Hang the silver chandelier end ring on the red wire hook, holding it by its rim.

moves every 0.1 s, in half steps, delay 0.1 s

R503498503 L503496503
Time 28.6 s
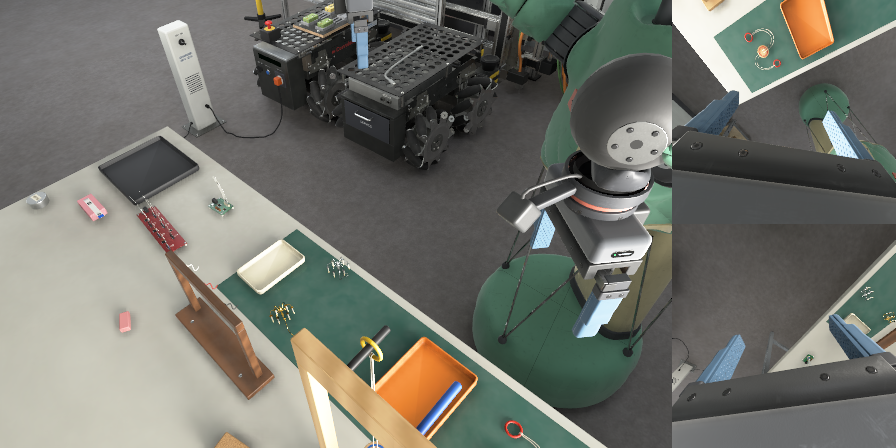C546 R504617483500600500507500400110e539581603 L555615332500600500492500600110e675586299

R501498494500504500500
R497500484500512500497
R494506464498522501500
R488514445498534501497 L503498500
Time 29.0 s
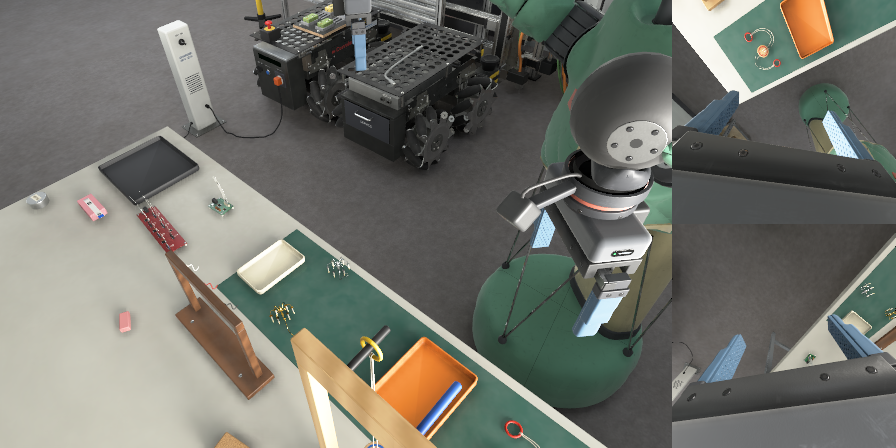C546 R503618478500600500496500400104e537580600 L555615332500600500492500600110e674585299

R486522433500540500500e475482432
R487528431500542500500
R487534431498544501500
R485540432498544501496
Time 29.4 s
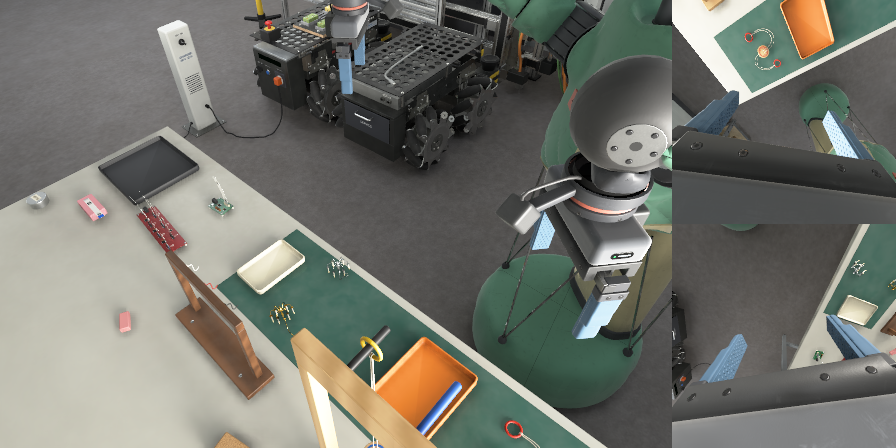C546 R500624464500600500468500405104e533576586 L555615331500600500492500600110e674586299

R486544433500542500500e474496425
R488550432500542500500
R487554431498542501500 L503496503
R487558431498542501495
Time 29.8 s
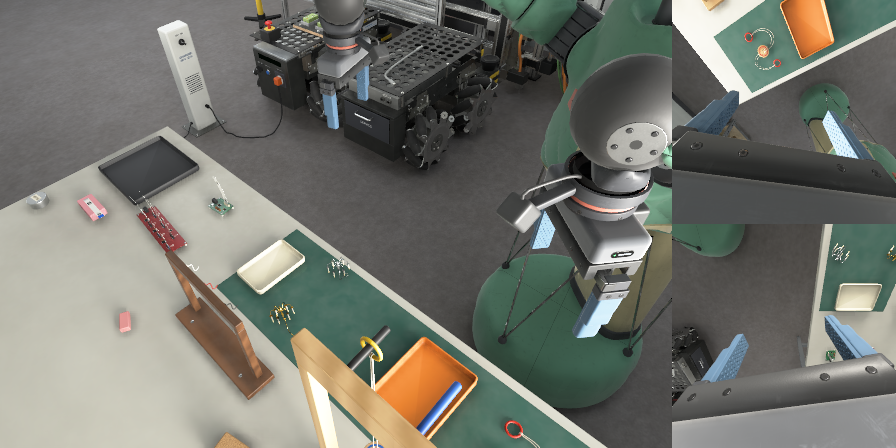C546 R496637447500600500437500422095e528576572 L555615332500600500492500600110e674585299

R485560429498544501500e475510417
R485564432498542501500e477512415
R487568431498542501500
R486570433500542500496
